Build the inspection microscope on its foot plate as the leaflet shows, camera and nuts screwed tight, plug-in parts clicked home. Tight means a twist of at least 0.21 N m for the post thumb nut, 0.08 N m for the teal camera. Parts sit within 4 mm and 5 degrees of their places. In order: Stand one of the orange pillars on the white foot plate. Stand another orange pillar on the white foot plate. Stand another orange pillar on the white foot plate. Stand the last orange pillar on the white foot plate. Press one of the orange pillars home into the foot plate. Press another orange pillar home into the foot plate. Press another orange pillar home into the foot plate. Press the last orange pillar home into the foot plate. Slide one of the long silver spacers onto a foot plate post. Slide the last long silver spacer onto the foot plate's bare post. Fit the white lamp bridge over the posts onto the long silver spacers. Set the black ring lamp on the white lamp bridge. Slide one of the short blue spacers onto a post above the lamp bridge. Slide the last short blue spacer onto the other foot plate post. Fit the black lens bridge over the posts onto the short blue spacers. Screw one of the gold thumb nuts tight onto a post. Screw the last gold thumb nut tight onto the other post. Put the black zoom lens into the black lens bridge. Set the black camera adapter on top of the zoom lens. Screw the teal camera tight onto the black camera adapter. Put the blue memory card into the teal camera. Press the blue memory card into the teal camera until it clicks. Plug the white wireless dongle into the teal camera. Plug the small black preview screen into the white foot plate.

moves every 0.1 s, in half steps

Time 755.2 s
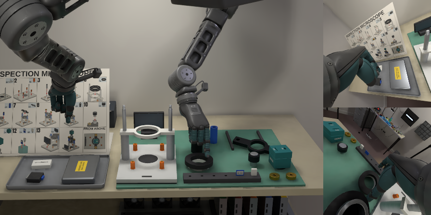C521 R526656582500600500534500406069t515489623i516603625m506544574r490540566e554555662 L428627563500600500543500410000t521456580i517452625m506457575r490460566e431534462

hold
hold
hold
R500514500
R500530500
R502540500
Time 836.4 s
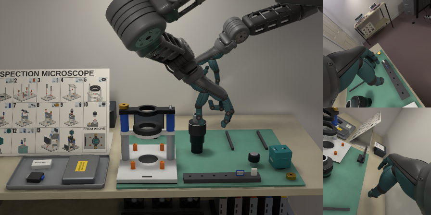C521 R535626652499600500403499526054t515499624i515594625m506543574r490541566e644550666 L533628560499600498400499503047t515485624i524422625m506422625r490460566e484541490

L608542490
L606544494500498500500
L608544496500498500500
L608546496500496500500
L606546496
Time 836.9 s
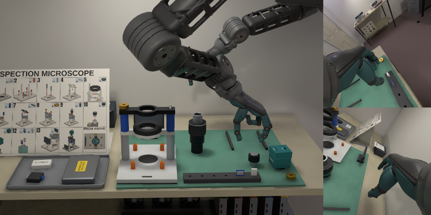C521 R535625652499600500403499526054t515499624i515594625m506543574r490541566e644550666 L564641558499600498400499501047t515485624i524422625m506422625r490460566e492554496

L606546496
L606546498500498500500
L602548498
L594550498502498500500
L570550497502498500500
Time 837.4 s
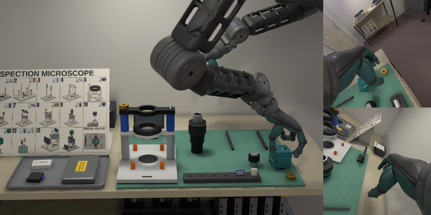C521 R536625652499600500403499526054t515499624i515594625m506543574r490541566e644550666 L587652558499600498400499500047t515485624i524422625m506422625r490460566e506568504

L536546497
L508534500
L498518500
L500506500
hold
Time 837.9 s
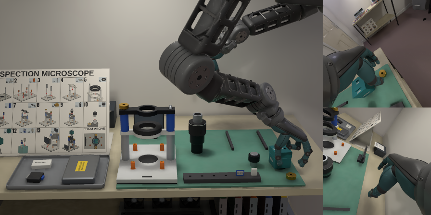C521 R535625652499600500403499526054t515499624i515594625m506543574r490541566e644550666 L592660557499600498400499499047t515485624i524422625m506422625r490460566e511571506

hold
L500500500
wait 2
L502514502
L506530504500498498500
L506538504
L504538502
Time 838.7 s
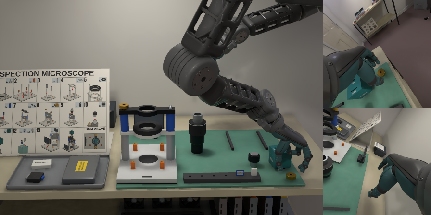C521 R536626652499600500403499526054t515499624i515594625m506543574r490541566e644550666 L593665558500600498400500498047t515485624i524422625m506422625r490460566e514572507

L500534500
L500526500
L500514500
L500506500
hold
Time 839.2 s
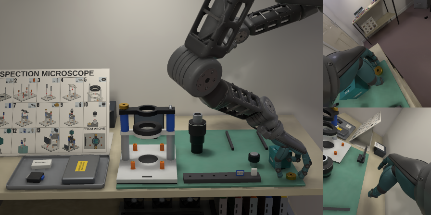C521 R536625652499600500403499526054t515499624i515594625m506543574r490541566e644550666 L593670558499600499400499498047t515485624i524422625m506422625r490460566e516574508

L500500500
Lt500495500i500505500m500504500
hold
Li500505500m500504500
Lt500496500i500505500m500504500
Li500505500m500504500
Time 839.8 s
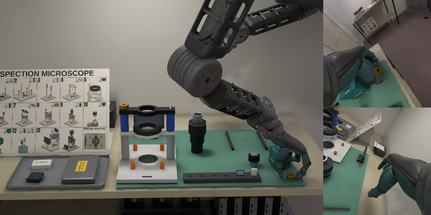C521 R535625652499600500403499526054t515499624i515594625m506543574r490541566e644550666 L593670558499600499400499498037t515480624i524428625m506427625r490460566e516574508

Lt500497500i500505500m500504500
Lt500497500i500505500m500504500
Lt500497500i500505500m500504500
Lt500497500i500505500m500504500
Lt499497500i500505500m500504500
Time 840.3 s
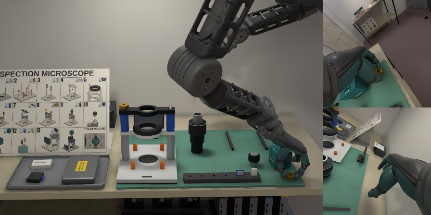C521 R536626652499600500403499526054t515499624i515594625m506543574r490541566e644550666 L593670558499600499400499498026t516475624i524436626m506433625r490460566e516574508

Lt499496500i500505500m500504500
Lt500501500i500501500m500504500
Lt501497499i500502499m500500499
Lt501492499i499503499m500502499r500500498
Lt501487497i499505498m500503498r500500497
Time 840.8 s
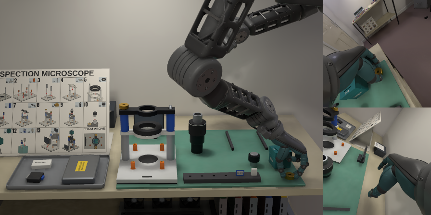C521 R536626652499600500403499526054t515499624i515594625m506543574r490541566e644550666 L593670558499600499400499498023t515475624i524438625m506435625r490460566e516574508

hold
Lt501489497i499507498m500506498r500500497
Lr500500497
L500496500
L496478500r500500497
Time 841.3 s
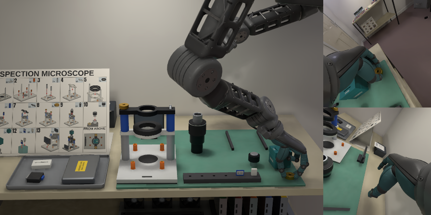C521 R536625652499600500403499526054t515499624i515594625m506543574r490541566e644550666 L593670558499600499400499498021t515473624i524439625m506436625r490459561e516574508

L488458500502498500500
L458448501502490500500
L426448501500480500500r500499497
L402448504500476500500
L398446504500474500500
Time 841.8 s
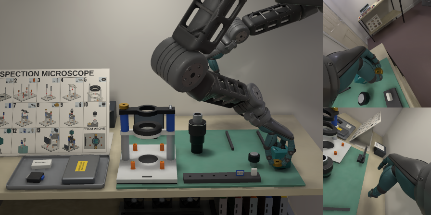C521 R535625652499600500403499526054t515499624i515594625m506543574r490541566e644550666 L580658558500600499401500487021t515473624i524439625m506436625r490459557e505567499

L396446504500474500500r500499499
L396446504500474500500
L396448506500474500500
L398448512498474500500
L400446520498474500500e463446469
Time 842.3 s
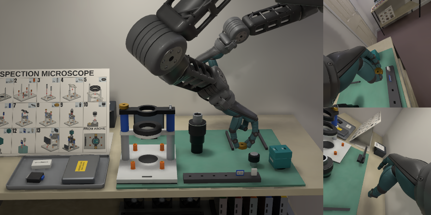C521 R535625652499600500403499526054t515499624i515594625m506543574r490541566e644550666 L556645559500600499406500466021t515473624i524439625m506436625r490458556e493553486

L401446528500474500500e467448475
L403446534500472500500
L407446540500472500500
L409446546500474500500
L411448550500474500500
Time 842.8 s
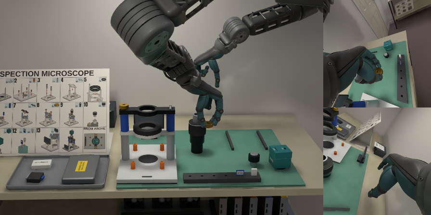C521 R536625652499600500403499526054t515499624i515594625m506543574r490541566e644550666 L529630569500600499418500443021t515473624i524439625m506436625r490458556e487542481

L411448554500474500500
L413448554500474500500
L415450552500476502500
L423456548500478502500
L445478535500484500500e488490516
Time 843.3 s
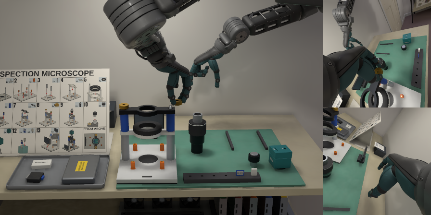C521 R535626652499600500403499526054t515499624i515594625m506543574r490541566e644550666 L507617582500600499432499426021t515473624i524439625m506436625r490458556e483537484

L470502521500490500500
L488512506
L496508502
hold
hold
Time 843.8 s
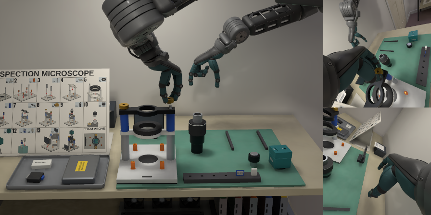C521 R535625652499600500403499526054t515499624i515594625m506543574r490541566e644550667 L503618585500600499436499423021t515473624i524439625m506436625r490458556e483537486

hold
L502502500502500502500
L506504500504500504500
L506506500504500504500
L504510500
L500510500
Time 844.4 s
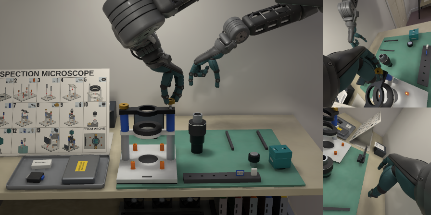C521 R536626652499600500403499526054t515499624i515594625m506543574r490541566e644550667 L504619585498600501436500423021t515473624i524439625m506436625r490458556e483538485

L500512500
L500510500
L500512500
L498508500
hold
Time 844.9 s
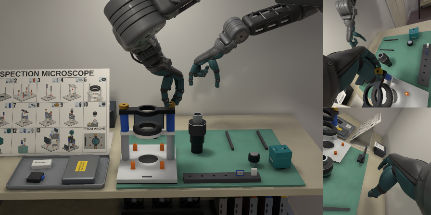C521 R536625652499600500403499526054t515499624i515594625m506543574r490541566e644550667 L504621585498600502436500423021t515473624i524439625m506436625r490458556e484539486

L500500500
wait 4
Lt502489498r500499500
L498500498500510500500t502486497i499507498m499506498
L498500498500534500500
L496500498500560502500
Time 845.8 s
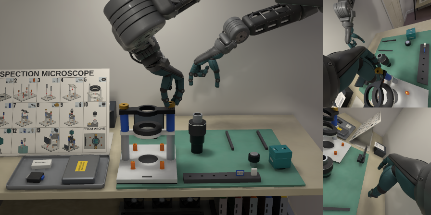C521 R536625652499600500403499526054t515499624i515594625m506543574r490541566e644550667 L504621585498600501429500430020t516473624i524439626m506436625r490457556e483539487

L496500498500582502500m500507498
L496500498500586500500
L494500498500576500500
L496500498500556500500
L496500498498530500500
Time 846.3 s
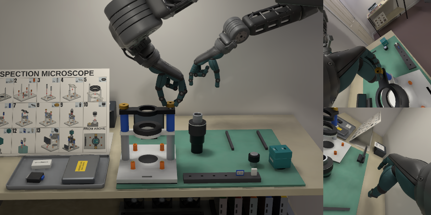C521 R536626652499600500403499526054t515499624i515594625m506543574r490541566e644550666 L503621585499600503401500487020t516472624i524438626m506436625r490457556e482541501

hold
hold
L513504526498490502500t500489498i499507498m500506498
L527506547494482500500t500495499i499503499m500503499e503508538
L545504547496478500500t499500500i500499500m500498500
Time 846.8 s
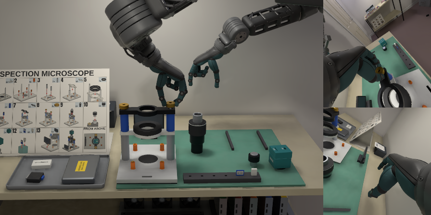C521 R535626651499600500403499526054t515499624i515594625m506543574r490541566e644550667 L504622586499600500401499487021t520475625i525438626m506439625r490457556e482542506

L559502531500476498500t495498499i499497500m500493501
L558504493500476498500t500500499i500493501m500492501
L533502471500476500500t501507499i500487500m500490500r500502504
L509500466500476500500t502510500r500501505
L493502466500476498500t501511500r500501505
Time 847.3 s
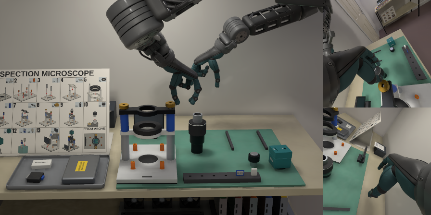C521 R536625652499600500403499526054t515499624i515594625m506543574r490541566e644550667 L514622588499600499406499467034t515476623i524428626m506427625r490458559e483543501

L471504473500476500500t501511501i500498500r500501505
L456502487500476500500t501512501r500501504
L452500511502476500500t498511501r500501504
L463500531502476500500
L483500542500476500500t498496500
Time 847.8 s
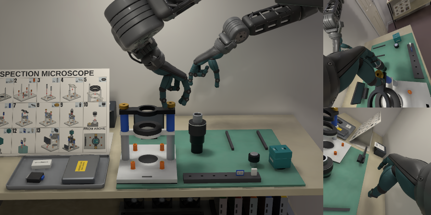C521 R535625652499600500403499526054t515499624i515594625m506543574r490541566e644550667 L506622587500600500414499448048t516489624i524426626m506426625r490459565e483542495

L499500546500476500500t499493500
L519498540500476500500t499492500
L534500523500478500500t500492500e500502506
L540500503500478500500t502492500
L534502483500478500500
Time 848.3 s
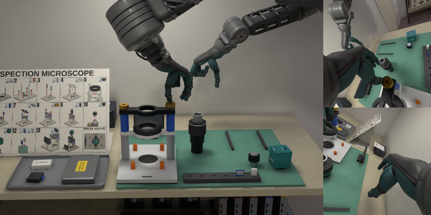C521 R535625652499600500403499526054t515499624i515594625m506543574r490541566e644551667 L510622595499600499427499432040t511481624i524426626m506426625r490459566e483543498

L519502466500476500500t505497500
L501504458500476500500t505500500
L477502464500476500500t504503501
L462502477500478500500t502506501
L452502497500478500500t500508501
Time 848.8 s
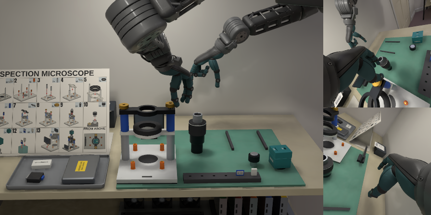C521 R536626652499600500403499526054t515499624i515594625m506543574r490541566e644550667 L509622588500600499442500419033t520474624i524426626m506426625r490459566e484541488

L450502517500476500500t496509501
L465500539502476500500t492508501
L483498550502478502500t490502500
L509498546502478502500t491495499
L527498533502478500500t495491499
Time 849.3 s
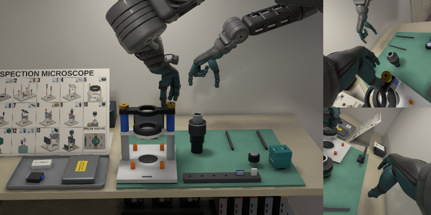C521 R535625652499600500403499526054t515499624i515594625m506543574r490541566e644551667 L503622595499600500459499409049t512489625i524426626m506426625r490459566e484543491

L538500511500478500500t499490499
L540500491500478500500t504491500
L527502471500478498500t507494500
L509504458500476498500t508499501
L483504458500476500500t507503501
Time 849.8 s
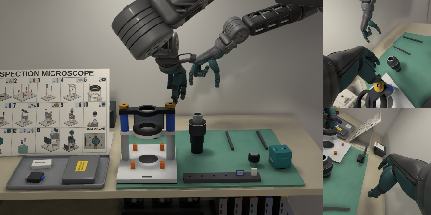C521 R536625652499600500403499526054t515499624i515594625m506543574r490541566e644550667 L509622593501600500477500403031t513472623i524426626m506426625r490459566e488545486

L467504467498476502500t504508501
L452502485498478502500t500510501
L446502503500478500500t495512501
L450500525500478502500t491510501
L463500539500476504500t486503501
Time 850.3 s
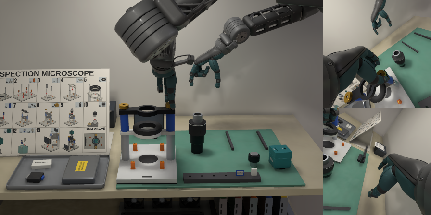C521 R536626651499600500403499526054t515499624i515594625m506543574r490541566e644550667 L501623590501600499497499400050t525491624i524426626m506426625r490459566e489546482

L493498546502478502500t488493500
L519500540502478500500t493487500
L536500519500478500500t499487500
L546500501500476500500t504489500e524526500
L544502475500476500500t507494500
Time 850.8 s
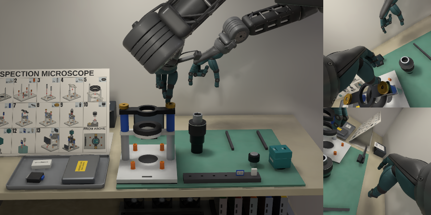C521 R535625652499600500403499526054t515499624i515594625m506543574r490541566e644550667 L504622598500600500517500401036t507477624i524426626m506426625r490459566e493553486

L531504455500476500500t508499500
L499502442500478500500t506502500
L473498445500480500500t503504501
L471496465500486500500t501505501
L488498486
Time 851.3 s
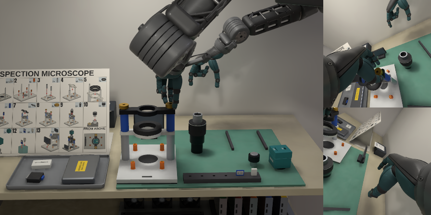C521 R535626652499600500403499526054t515499624i515594625m506543574r490541566e644550667 L504622586500600500534500406038t516479624i524426626m506426625r490459566e497551476

Lt499502500
hold
hold
L470502505
L444502513
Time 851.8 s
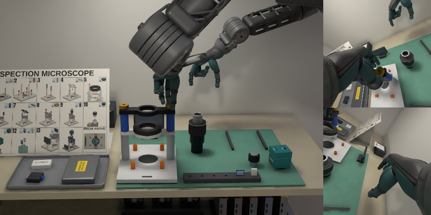C521 R536626652499600500403499526054t515499624i515594625m506543574r490541566e644550667 L502623586501600500534500406040t515481624i524426626m506426625r490459566e497551476

L441500535
L467500557
L503500564
L533500555
L557500529
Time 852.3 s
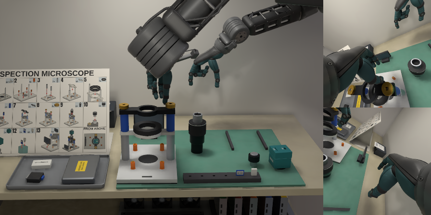C521 R535625652499600500403499526054t515499624i515594625m506543574r490541566e644550666 L497623598501600500534500406040t515481624i524426626m506426625r490459566e495555487

L566502501
L553502465e511500474
L531500445
L491500446
L463500461
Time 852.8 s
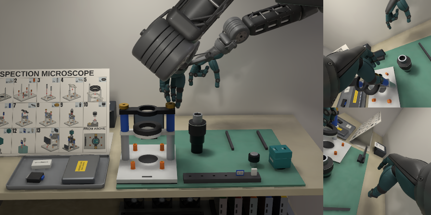C521 R536626652499600500403499526054t515499624i515594625m506543574r490541566e644550667 L506623590500600500534500406040t516481625i524426626m506426625r490459566e498555481

L450498485
L450498501
L458498523
L473498541t496492499
L499498548t498491499
